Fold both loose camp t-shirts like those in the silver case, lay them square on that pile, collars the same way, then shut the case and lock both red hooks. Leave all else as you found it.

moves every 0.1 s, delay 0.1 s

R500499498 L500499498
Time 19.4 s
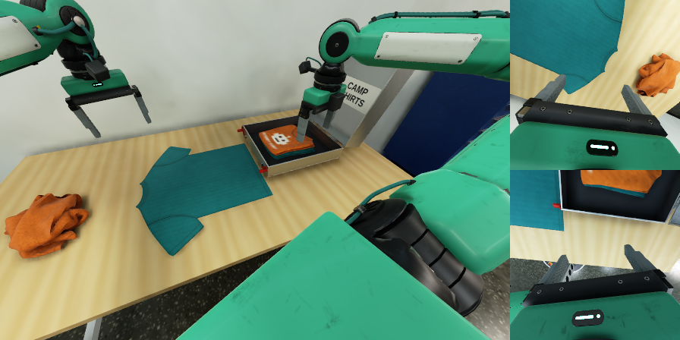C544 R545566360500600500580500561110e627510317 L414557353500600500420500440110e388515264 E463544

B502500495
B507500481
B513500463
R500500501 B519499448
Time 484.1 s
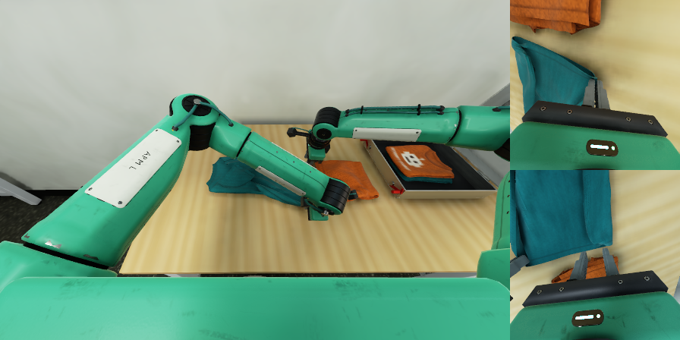C550 R554621368501598520511480597029e631542311 L550639327501593537498537407003e468552333 E500550

R517477501493513502503
R521480500494513501500
R525481500494513501500
R529483500495514501500e510494487
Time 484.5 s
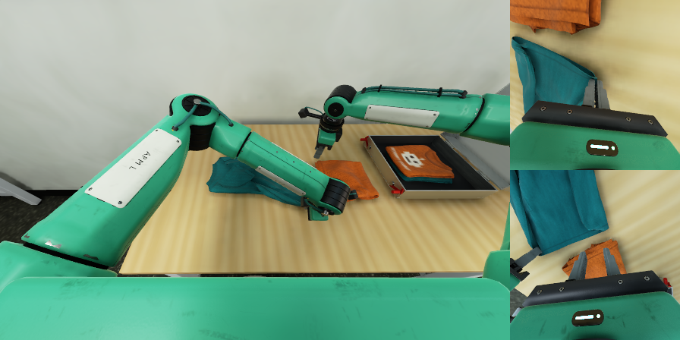C550 R561611369500600508531492595032e634539308 L550639327501593537498537407003e468552333 E500550

R532485499496514501503
R533488499497514500500
R531491499497513500500
R525495499498510500500
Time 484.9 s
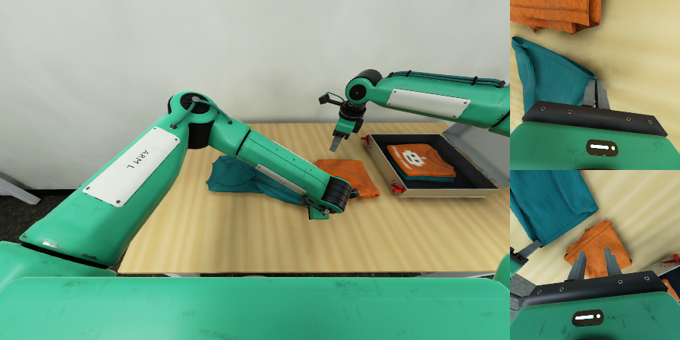C550 R575603369500600502550498587035e639536301 L550637327501593537498537407003e467551333 E500550

R517497498499506499500
R509498498500503499500
R502498499
hold
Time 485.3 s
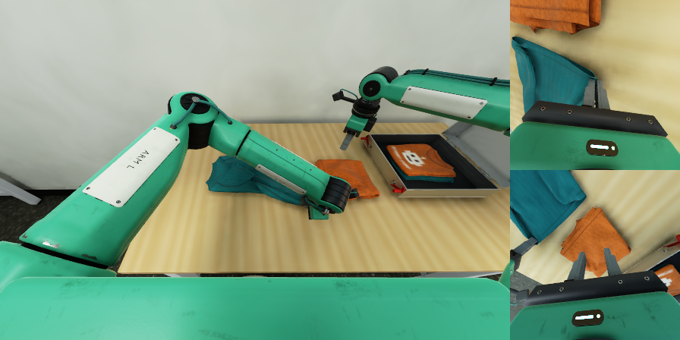C550 R583602369500600500559500581035e642537297 L550637327501593537498537407003e467551333 E500550

hold
L499496500499500500500
L499491502496500500500
L499487506493500500500
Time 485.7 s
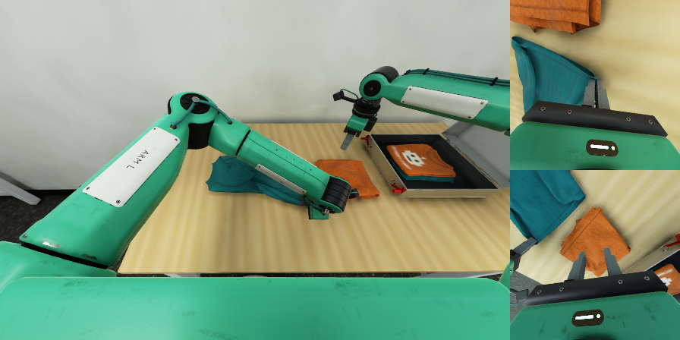C550 R583602369500600500559500581035e642537297 L550637327501593536498536407003e467551333 E500550

L499485509491500500500
L500485511489499500500
L500486514488500500500
L500488517487500500500
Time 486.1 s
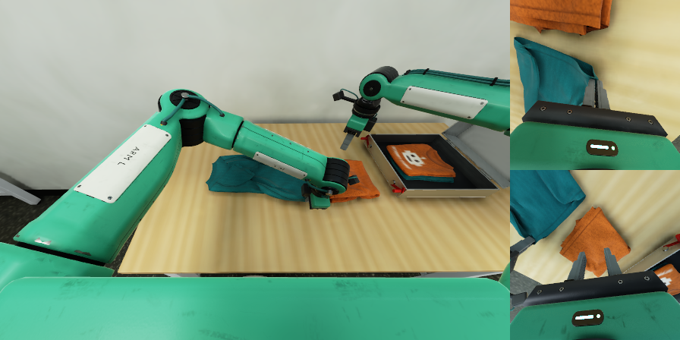C550 R583602369500600500559500581035e643537297 L550631331500597524498524403003e462550334 E500550

L499489520487500500500
L499492521488500500500
L500495521488500499500
L500501520488500500500
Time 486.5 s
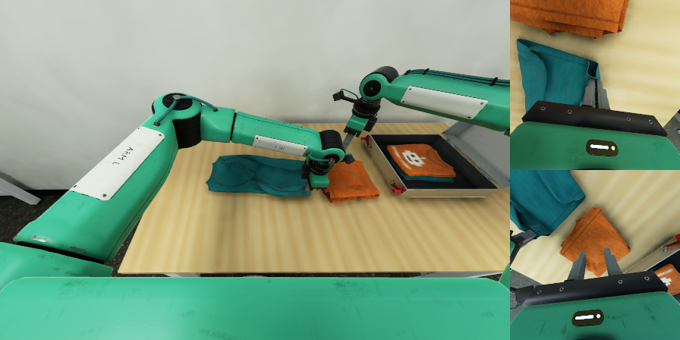C550 R583602369500600500559500581035e643537297 L550627340500600505498505400003e459553335 E500550

L499506520488500500500
L500510519489500500500
L499512518490500500500
L499514514491500500500
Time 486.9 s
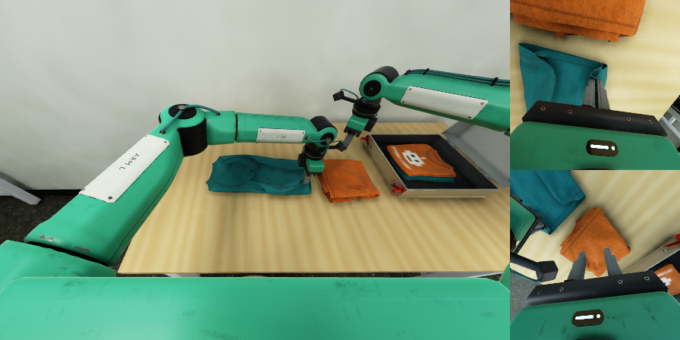C550 R583602369500600500559500581035e643537297 L551629349500599487498487401003e461559334 E500550

L499513511493500500500
L500511507495500500500
L499508504496500500500
L499504501
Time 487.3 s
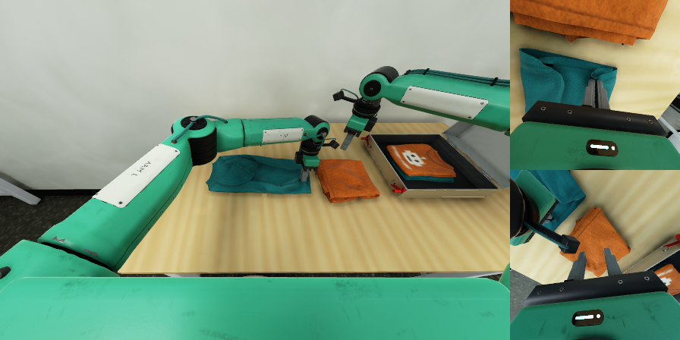C550 R583602369500600500559500581035e643537297 L551635354500597476498476403003e465565332 E500550

hold
hold
hold
L499499499500500500517
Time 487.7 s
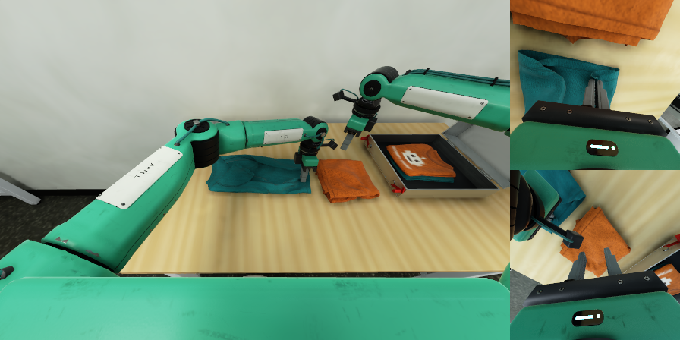C550 R583602369500600500559500581035e643537297 L551637355500597474498474403003e466567332 E500550

hold
hold
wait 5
R499499499 L499493500
L499486502501500500504
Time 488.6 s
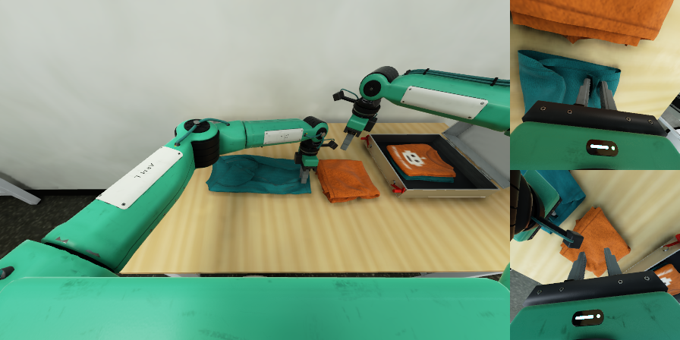C550 R583602369500600500559500581035e643537297 L551637355500597474498474403020e466567332 E500550

L499479504
L498475506502500500503
L492473508504500500500
L484472510505500500500
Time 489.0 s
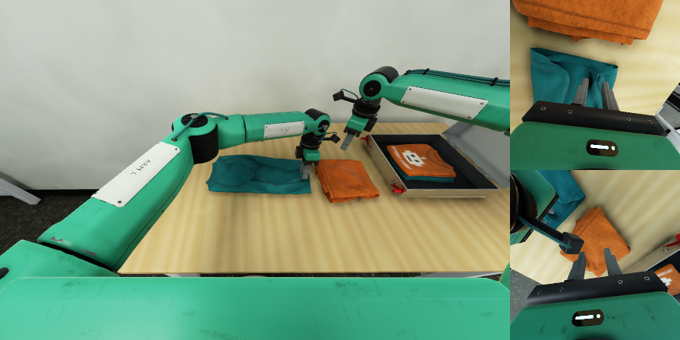C550 R583602369500600500559500581035e643537297 L550629357500597476498476403026e466562333 E500550

L474473512506500500500
L467476513507500500500
L464483512507500499500
L464490512506500500503
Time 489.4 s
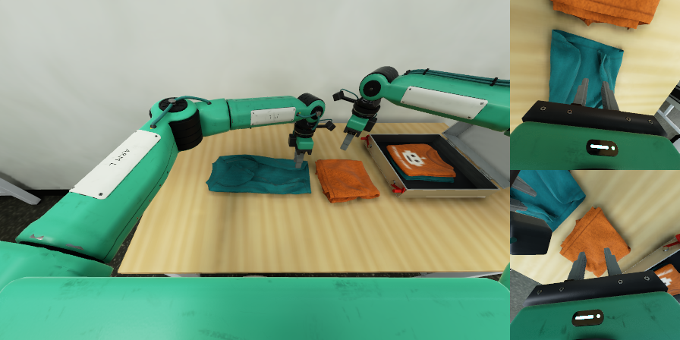C550 R583602369500600500559500581035e643537297 L541618362500599485498485401026e455554335 E500550

L465495512505500500500
L466498512505500500500
L465499512504500500500
L465500512503500500500
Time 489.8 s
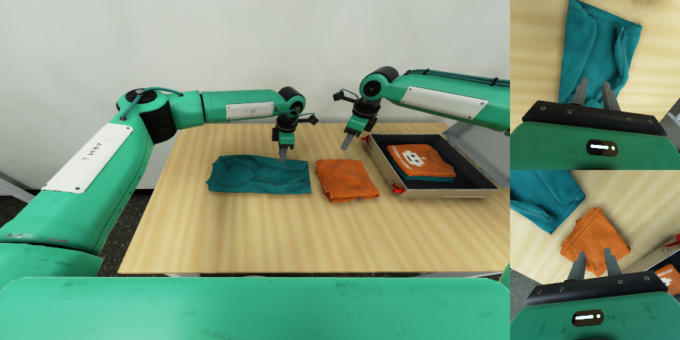C550 R583602369500600500559500581035e643537297 L526616368500600493498493400029e440550337 E500550

L464501512503500500500
L464503512503500500500
L466503511503500500500
L470503509
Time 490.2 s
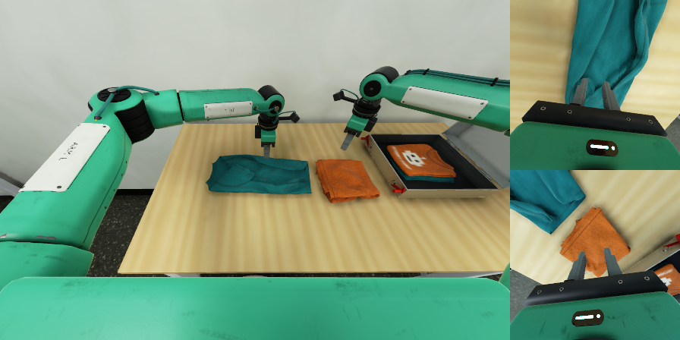C550 R583602369500600500559500581035e643537297 L512617373500600498498498400029e427550336 E500550

L477502506501500500500
L484502504
L491501502
hold
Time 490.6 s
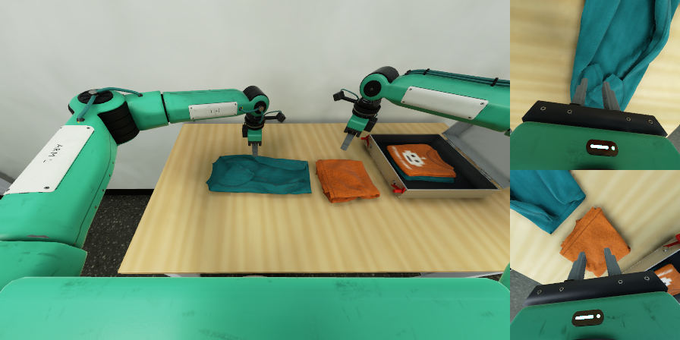C550 R584602369500600500559500581035e643537297 L502618376500600500498500400029e419550334 E500550

hold
hold
L501504497
L503510496
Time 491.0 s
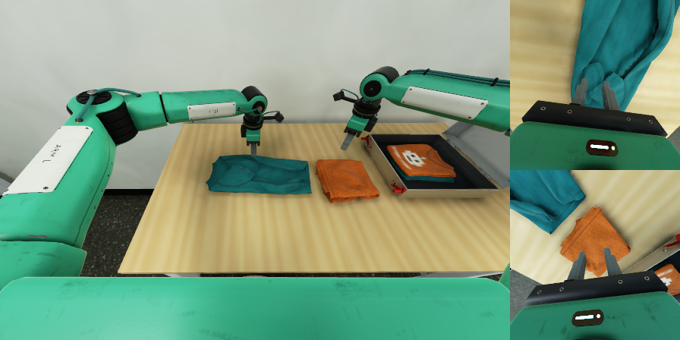C550 R584602369500600500559500581035e643537297 L501618377500600500498500400029e418550334 E500550

L504516494
L504519494501500501503
L504522494e507510501
L503523496e507511501
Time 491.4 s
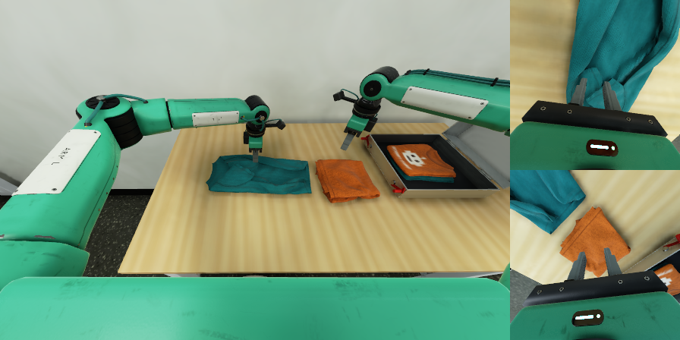C550 R584602369500600500559500581035e643537297 L503626375499600501498501400032e420554335 E500550

Re498497502 L501522498e504512500
L500522498e505514500
L500518498e504511500
L499513498
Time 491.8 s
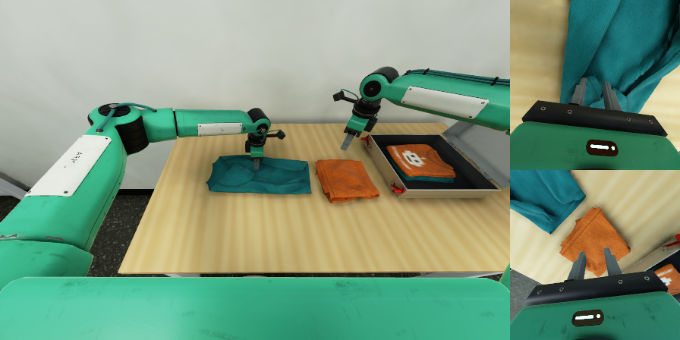C550 R584602369500600500559500581035e643536297 L504636374499600501498501400032e422558335 E500550

L499507499
hold
hold
hold
L499499499500500500494
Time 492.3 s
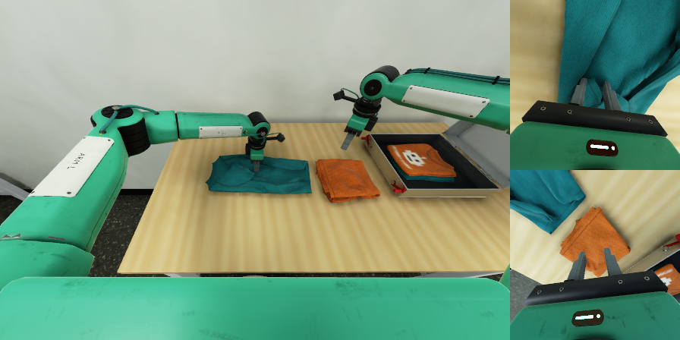C550 R584602369500600500559500581035e643536297 L504638374499600501498501400032e422560335 E500550

hold
hold
hold
L500499499500500499491
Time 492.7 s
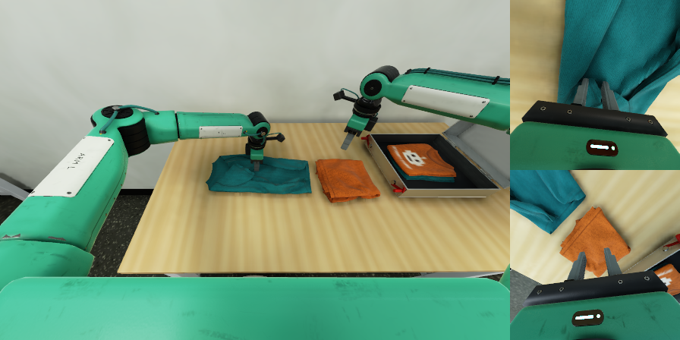C550 R584602369500600500559500581035e643536297 L504638374499600501498501400026e422560335 E500550

hold
L499499499500500500503
hold
L499499499500500500496
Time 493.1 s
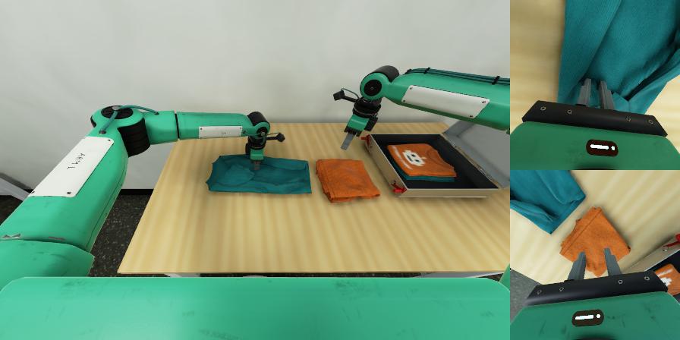C550 R584602369500600500559500581035e643536297 L504638374500600500498500400020e422560335 E500550

hold
hold
hold
L499499499500500500494
